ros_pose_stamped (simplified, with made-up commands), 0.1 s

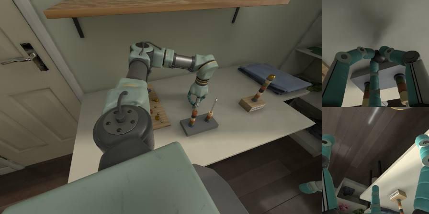R 450 -34 227, 0 0 -100, 0 100 0, 142, tips 0 -82 147, 71 41 147, -71 41 147. L 426 467 55, -2 2 -100, 100 1 -2, 16, tips 0 17 147, 9 -5 143, -16 -12 147. Base. Head 67 46. Camera 56 77 550, 26 64 -72, 92 -38 0
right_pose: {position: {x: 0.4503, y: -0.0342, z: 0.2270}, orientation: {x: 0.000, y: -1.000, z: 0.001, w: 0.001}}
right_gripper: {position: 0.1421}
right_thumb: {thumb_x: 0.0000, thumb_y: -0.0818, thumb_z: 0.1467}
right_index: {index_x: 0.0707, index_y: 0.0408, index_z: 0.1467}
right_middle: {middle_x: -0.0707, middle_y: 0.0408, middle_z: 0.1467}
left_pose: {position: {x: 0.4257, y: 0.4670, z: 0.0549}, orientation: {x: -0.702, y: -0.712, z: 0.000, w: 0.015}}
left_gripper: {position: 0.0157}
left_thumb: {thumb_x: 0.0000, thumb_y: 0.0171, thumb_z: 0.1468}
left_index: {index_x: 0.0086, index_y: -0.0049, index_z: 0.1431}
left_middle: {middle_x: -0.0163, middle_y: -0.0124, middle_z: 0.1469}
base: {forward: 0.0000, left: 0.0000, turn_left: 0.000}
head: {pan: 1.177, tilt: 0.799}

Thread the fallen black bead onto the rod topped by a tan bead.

right_pose: {position: {x: 0.4506, y: -0.0341, z: 0.2269}, orientation: {x: 0.000, y: -1.000, z: 0.000, w: 0.001}}
left_pose: {position: {x: 0.4221, y: 0.4758, z: 0.0703}, orientation: {x: -0.694, y: -0.717, z: -0.001, w: 0.068}}
left_gripper: {position: 0.0009}
left_thumb: {thumb_x: 0.0000, thumb_y: 0.0094, thumb_z: 0.1437}
left_index: {index_x: 0.0076, index_y: -0.0049, index_z: 0.1431}
left_middle: {middle_x: -0.0093, middle_y: -0.0014, middle_z: 0.1419}
base: {forward: 0.0000, left: 0.0001, turn_left: 0.000}
head: {pan: 1.175, tilt: 0.799}
